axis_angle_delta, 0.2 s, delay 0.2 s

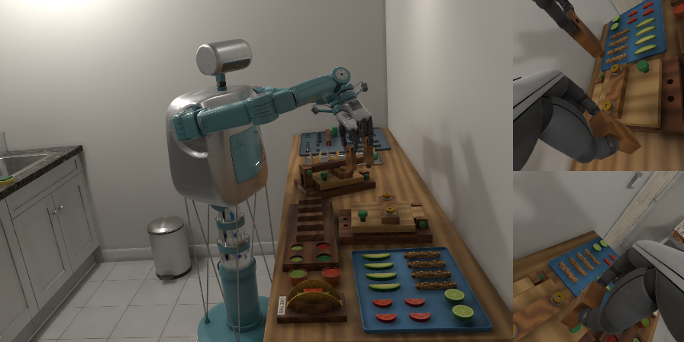R 633 -53 323, 13 11 -99, 66 -75 0, 17, tips 15 24 124, 15 67 125, 7 45 62. L 527 75 249, -1 0 -100, -87 49 0, 17, tips 15 -25 124, 15 -68 125, 7 -45 63. Base. Camera 1092 -1466 734, -51 80 -31, 86 50 -11

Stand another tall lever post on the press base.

right position: 0.0 0.0 1.4; gripper: 0.2; thumb: 0.2 1.9 -0.5; index: 0.3 -1.9 -0.6; middle: 0.0 0.0 0.1
left position: 1.2 -8.0 -5.3; rotation: 0.00 -0.01 1.00 28.7; gripper: 0.1; thumb: 0.1 -1.8 -0.4; index: 0.2 1.8 -0.5; middle: 0.0 0.0 0.1
base: 0.0 0.0 0.0
